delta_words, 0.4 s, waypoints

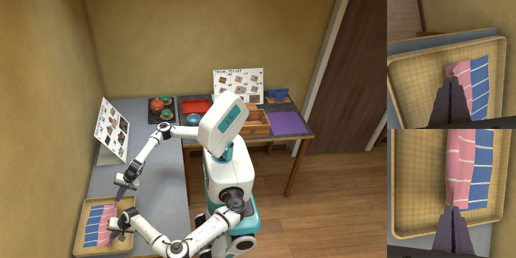R -424 1352 966, -47 87 -16, -88 -48 0, 2. L -404 1354 742, -49 87 8, -87 -47 -15, 2. Base. Camera 2227, 0 65 76, 100 0 0

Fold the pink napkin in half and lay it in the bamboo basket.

R right 53 down 39 away 4 ccw 1 tipright 1 close 1 L right 52 down 39 away 5 ccw 1 tipright 1 open 1 B500500500
